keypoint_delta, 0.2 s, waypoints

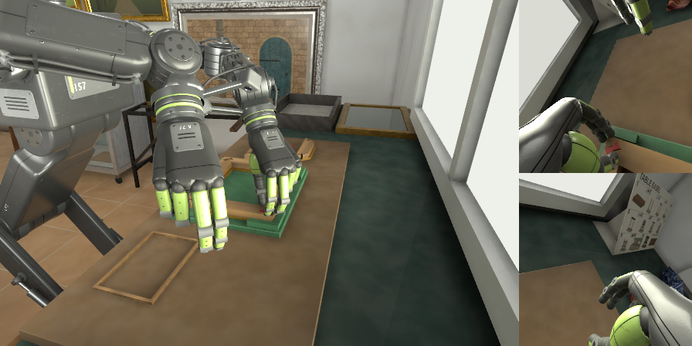R -69 239 356, 0 100 0, 30 0 -95, 43, tips 15 17 124, 24 76 125, 6 76 125, -10 41 66, -21 39 60. L 12 302 530, -3 100 2, -47 -3 88, 19, tips 15 -30 124, 23 -64 126, 7 -64 126, -10 -40 59, -22 -41 54. Base. Camera 368, 0 41 91, 100 0 0

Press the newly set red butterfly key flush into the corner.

R500500500t499500500i501501500r500500500l501500500 L498498501500501504504501496t500500500i500500500m500500500r500500503l501501505 B500500500
